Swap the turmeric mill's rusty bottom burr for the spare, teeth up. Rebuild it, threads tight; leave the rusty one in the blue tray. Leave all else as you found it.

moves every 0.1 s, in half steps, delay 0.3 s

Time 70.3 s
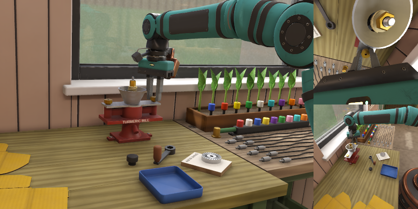C514 R504564529500600500406500535023

R502492498500344500500
R503492499500344500500
R503492499500344500500
R501492499500352500500
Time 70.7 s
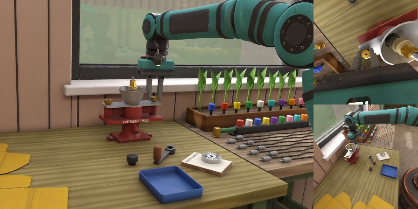C514 R504564529500600500411501454023

R502492499500390500500
R502492499500436500500
hold
R502492498500492500500
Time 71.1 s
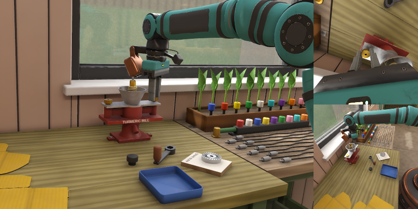C514 R504564529500600500474500404023

hold
hold
hold
R502492498500500500512
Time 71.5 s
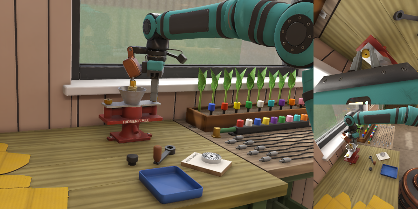C514 R504564530500600500492500400023

hold
hold
hold
R502500500500526500500
R502498500500570500500
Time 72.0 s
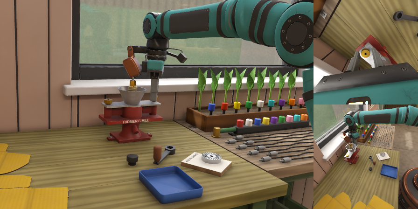C514 R504563529500600500492500400035

R502498500500614500500
R502498500500640500500
R502498499500652500500
R503498498500654500500
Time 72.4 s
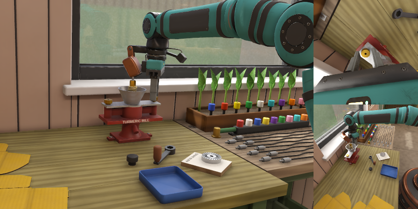C514 R504563529500600500474500403035

R503498497500656500500
R502498497500656500500
R503498499500656500500
R502498498500656500500
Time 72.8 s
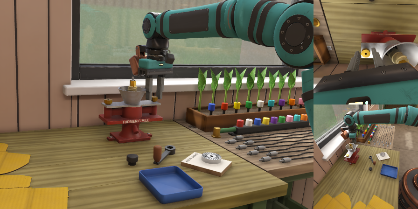C514 R504563530500600500413500451035

R502498500500656500500
R502498500500656500500
R502498499499656498500
R502498499499656498500
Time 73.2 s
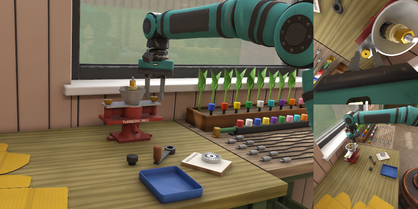C514 R505563529500600500405500532035

R501498498498656499500
R501498498500656500500
R503498499500656500500
R502498498500656500500
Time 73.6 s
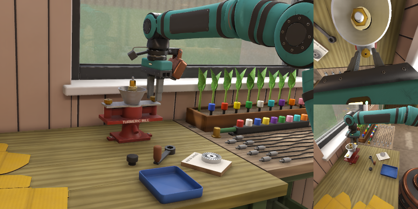C514 R505563530500600499460501592035

R502498498500632500500
R502498499500586500500
R502498499500542500500
hold
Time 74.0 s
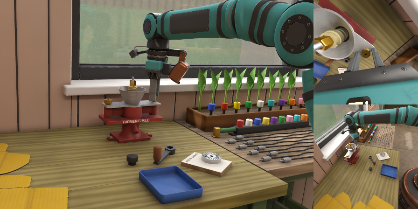C514 R504564529500600500541500591035

R502498499500504500500
hold
hold
R502496499500500500465
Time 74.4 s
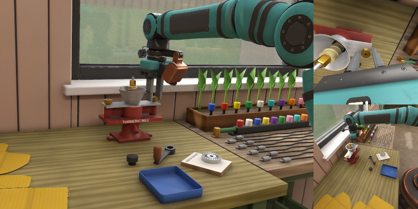C514 R504564530500600500565500576035

hold
hold
hold
R503496497500492500500
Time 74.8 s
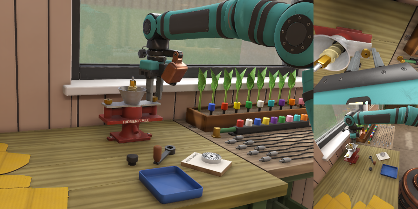C514 R504564530500600500565500576025

R503496497500454500500
R503496497500408500500
R503496498500370500500
R503496498500352500500
R502494499500346500500
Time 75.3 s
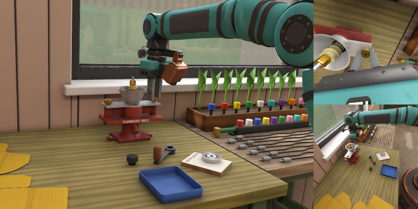C514 R504564530500600500557500582023

R502494498500344500500
R502494498500342500500
R502494499500344500500
R503494499500344500500
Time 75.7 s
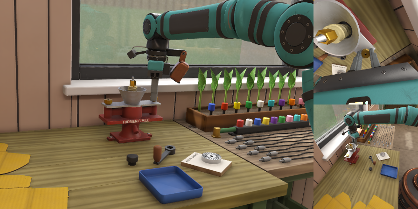C514 R504564529500600500484500599023

R501494498500344500500
R502494499500344500500
R502492499500344500500
R502492500500344500500
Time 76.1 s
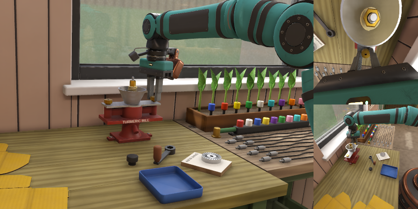C514 R504564529500600500416501554023

R502496500500344502500
R502498498500344502500
R503496497499344502500
R504496498500344500500
